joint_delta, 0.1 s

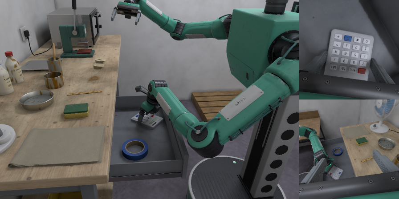R joints 65 55 -33 89 121 -79 128, 638 -302 470, 23 88 -43, 97 -19 13, 110. L joints 50 12 -75 93 -140 79 33, 548 -90 18, 25 -23 -94, -67 -74 0, 100. Torso joints 627. Camera 619 858 658, -8 -87 -49, -100 9 1

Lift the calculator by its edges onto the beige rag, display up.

L500500500501500501500495
